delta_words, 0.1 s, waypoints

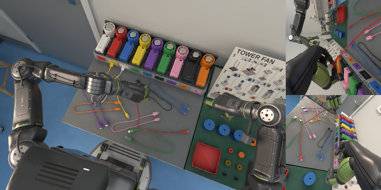R 295 730 170, 0 100 1, -80 -1 60, 26, tips 16 19 106, 16 75 108, 6 44 74, -10 40 66, -21 39 60. L 12 746 279, 53 62 59, -74 0 67, 5, tips 18 -33 106, 18 -60 108, 7 -45 63, -10 -43 56, -22 -42 51. Base. Camera 951, 1 95 32, 100 -1 0

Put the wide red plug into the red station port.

R away 1 tipaway 0 close 1t500500500i500500500m500500499r500500500l500500500 L left 97 up 11 away 65 ccw 13 close 5t500495497i502507496m500501501r500500500l501501501 B500500500
